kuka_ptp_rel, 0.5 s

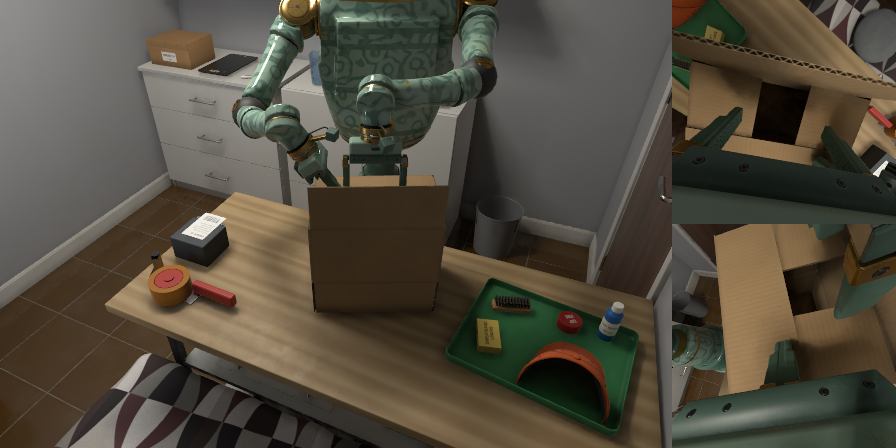R joints 41 28 -33 92 109 -112 -16, 469 -124 290, -2 56 -83, 100 2 -1, 0. L joints 77 -3 -75 61 96 -111 97, 537 -38 328, 19 0 -98, 1 -100 0, 110. Torso joints 501. Base. Camera 1455 -67 919, -80 -5 -60, -5 100 -2

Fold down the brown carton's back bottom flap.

L: PTP_REL {A1 0.95, A2 10.32, A3 8.26, A4 15.04, A5 0.30, A6 1.35, A7 -29.89}
L: GRIP(39.0)
